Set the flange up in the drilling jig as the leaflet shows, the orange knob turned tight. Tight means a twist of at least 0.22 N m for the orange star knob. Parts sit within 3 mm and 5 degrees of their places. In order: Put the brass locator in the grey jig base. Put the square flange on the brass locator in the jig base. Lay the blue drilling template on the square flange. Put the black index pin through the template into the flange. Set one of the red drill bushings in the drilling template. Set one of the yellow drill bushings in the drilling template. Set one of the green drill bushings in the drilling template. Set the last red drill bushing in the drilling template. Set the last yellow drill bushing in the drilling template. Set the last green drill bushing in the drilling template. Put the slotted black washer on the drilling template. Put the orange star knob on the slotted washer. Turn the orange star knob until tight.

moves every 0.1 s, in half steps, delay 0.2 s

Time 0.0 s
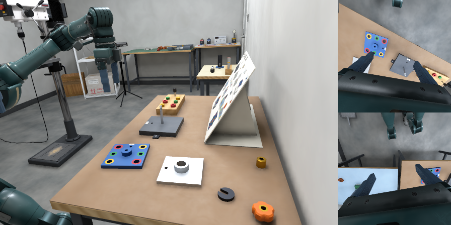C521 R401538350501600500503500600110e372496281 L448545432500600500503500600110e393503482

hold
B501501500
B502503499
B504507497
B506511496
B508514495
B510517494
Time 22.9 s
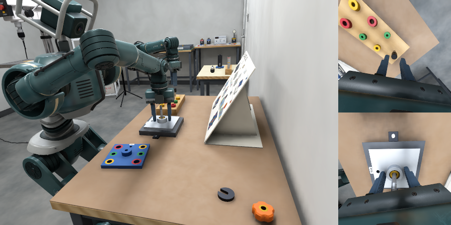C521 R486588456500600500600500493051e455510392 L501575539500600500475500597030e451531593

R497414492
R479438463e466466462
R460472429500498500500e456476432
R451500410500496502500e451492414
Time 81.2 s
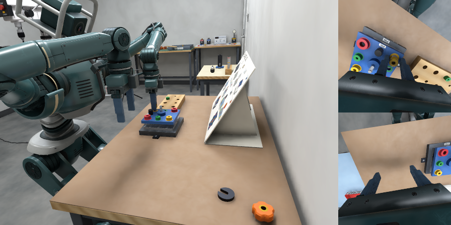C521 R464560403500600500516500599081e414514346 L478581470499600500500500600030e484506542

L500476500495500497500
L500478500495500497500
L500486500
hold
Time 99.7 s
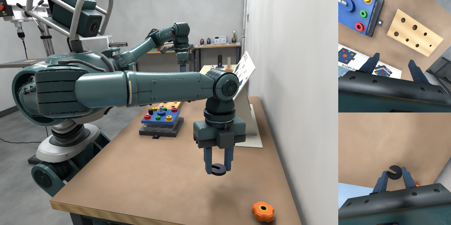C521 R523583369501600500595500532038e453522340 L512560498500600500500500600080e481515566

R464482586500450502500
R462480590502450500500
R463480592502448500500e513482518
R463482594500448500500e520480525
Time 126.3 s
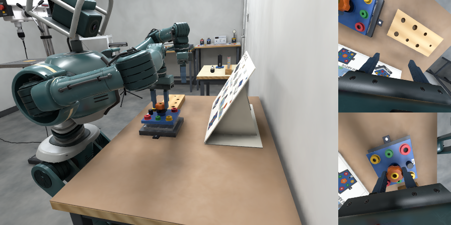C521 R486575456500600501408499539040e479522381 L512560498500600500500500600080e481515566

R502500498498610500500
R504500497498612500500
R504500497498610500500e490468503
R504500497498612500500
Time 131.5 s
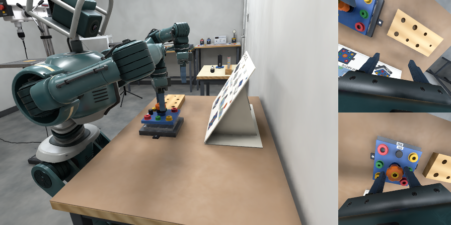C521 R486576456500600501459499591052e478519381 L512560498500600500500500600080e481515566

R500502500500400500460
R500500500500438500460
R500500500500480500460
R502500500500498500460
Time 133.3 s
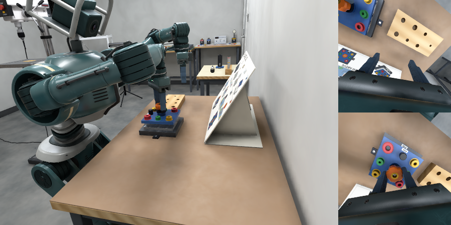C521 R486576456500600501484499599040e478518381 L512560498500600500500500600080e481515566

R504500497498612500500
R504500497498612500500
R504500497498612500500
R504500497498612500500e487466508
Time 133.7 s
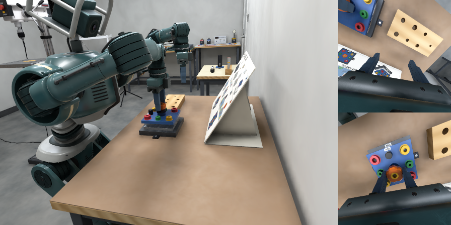C521 R486576456500600501553499585040e476512382 L512560498500600500500500600080e481515566

R504500497498610502500
R502500498498612502500
R502500498498610502500
R502500498498612502500e482462513
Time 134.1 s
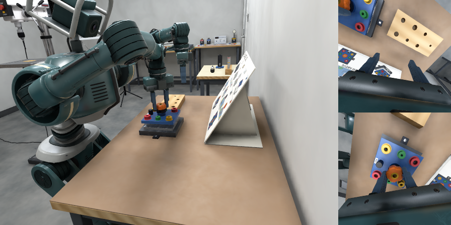C521 R486576457501600501598499518040e473506383 L512560498500600500500500600080e481515566

R502500498498612502500
R502498498498612502500
R502498498500610502500
R500498498500610502500
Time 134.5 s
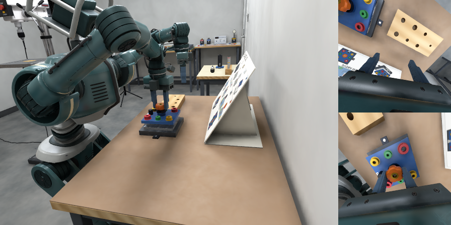C521 R486576456501600501579500439040e469498386 L512560498500600500500500600080e481515566

R500498498500610502500e475462522
R500498498500612502500
R500498500500612502500
R500498500500610502500
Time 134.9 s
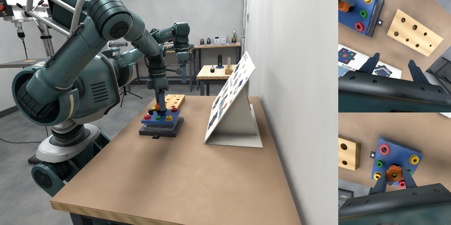C521 R486576456501600500498500400040e464490391 L512560498500600500500500600080e481515566

R500498500502610502500
R500498500502608502500e466466533
R500498500502602502512
R500498502500562500500
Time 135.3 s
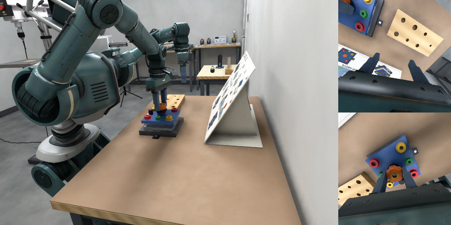C521 R486576456500600500425500434040e457483398 L512560498500600500500500600080e481515566

R500498502500520500500
hold
R500500498500492500500
R500500498500454500500
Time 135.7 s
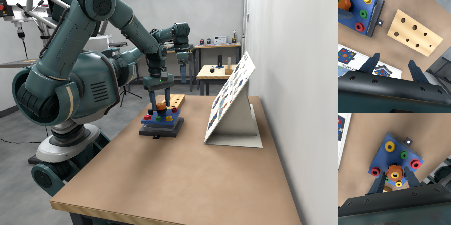C521 R486576456500600500414500449052e455480401 L512560498500600500500500600080e481515566

R500500500502412500500
R500502500502396500500
R500502500500392500500
R500500500500394500500
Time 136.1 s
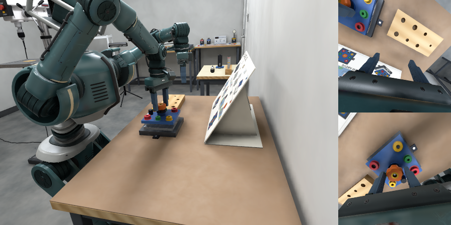C521 R486576456500600501454501411052e460485395 L512560498500600500500500600080e481515566

R502500500500392500500
R502500498500392498500
R500500500502392500500
R500500500500390500500
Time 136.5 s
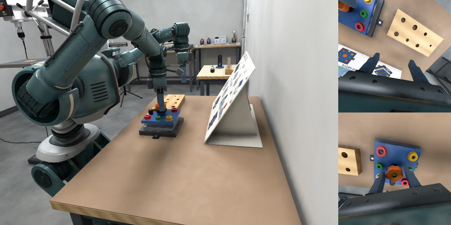C521 R486576456500600500533500406052e466493389 L512560498500600500500500600080e481515566

R500500500500392500500e518530485
R500500500500392500500
R500500500500392500500
R500502500500392500500
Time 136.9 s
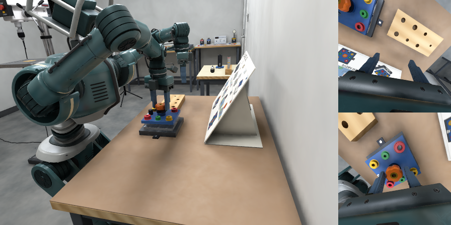C521 R486576456500600500596500472052e471501385 L512560498500600500500500600080e481514566

R500502500502392500500
R500500500500394500500e511526490
R500500500500394500500
R498500500500390500500
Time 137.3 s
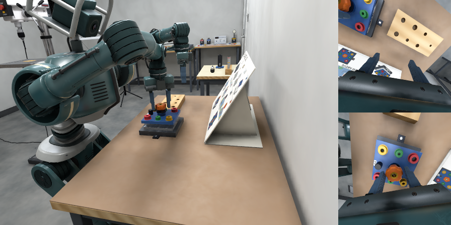C521 R486576456500600501591499542052e474508383 L512560498500600500500500600080e481515566

R500500498500392500500
R500500500500394500500e508522497
R500502500500392500500
R500502500500392500500
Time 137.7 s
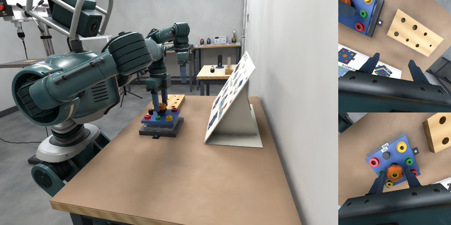C521 R486576456500600501520499598052e477514381 L512560498500600500500500600080e481515566

R500500500500392500500
R500500500500392500500
R500500500500392500500e504516501
R500500500500392500500
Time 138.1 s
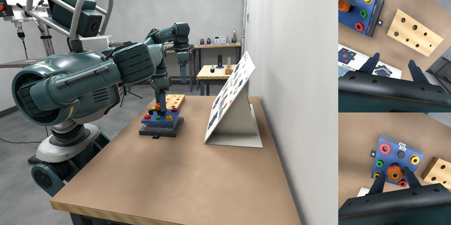C521 R486576456500600501450499587052e478520381 L512560498500600500500500600080e481515566

R500500500500400500460
R500500500500438500460
R500500500500478500460
R502500500500496500460
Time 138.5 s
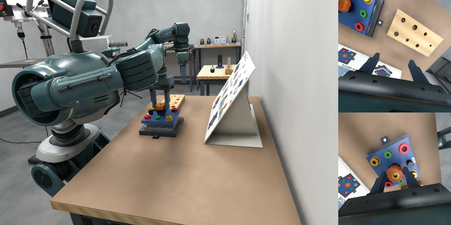C521 R486576456500600501407500536041e479524381 L512560498500600500500500600080e481515566

hold
hold
R502500500500546500500
R502500500500588500500
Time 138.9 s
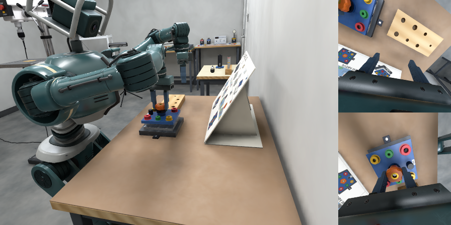C521 R486576456500600501406500534040e479524381 L512560498500600500500500600080e481515566

R502500500498604500500e494476501
R504500499498604500500
R504500499498604500500
R504500499498606500500
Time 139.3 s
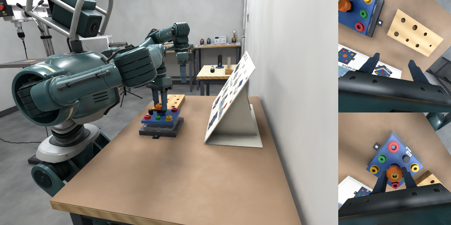C521 R485576456500600501460499591040e478520381 L512560498500600500500500600080e481515566

R504500497498606500500e492472503
R504500497498606500500
R504500497498606500500
R504500497498606500500
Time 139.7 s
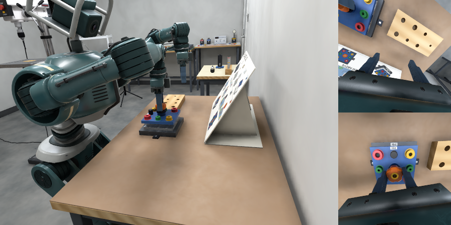C521 R485576456500600501536499593040e477515381 L512560498500600500500500600080e481514566

R504500497498604500500e489470508
R504500497498606500500
R504500497498604500500
R503500495498606502500
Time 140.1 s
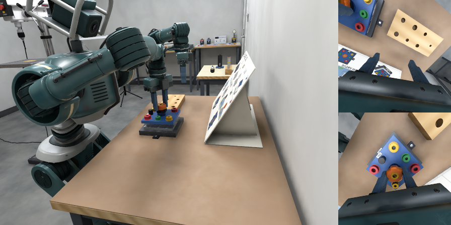C521 R486576457500600501591499541040e475509382 L512560498500600500500500600080e481515566

R501500496498606502500e485466510
R501500496498606502500
R501500496498604502500
R501500496498606502500
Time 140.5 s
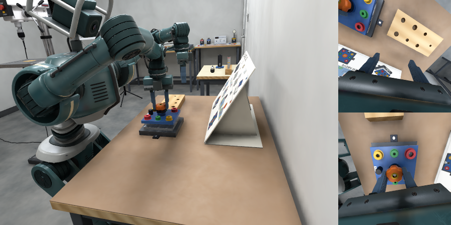C521 R486576457501600501594500465040e472502384 L512560498500600500500500600080e481515566

R502500498498606502500e480464517
R500500498498604502500
R500500498500606502500
R500500498500604502500
